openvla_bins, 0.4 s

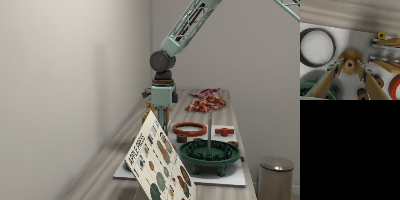R 53 173 1494, 1 97 22, 15 -22 96, 52. Base. Camera 558, -1 -97 -22

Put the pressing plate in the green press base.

128 128 128 128 128 128 44 128 128 128
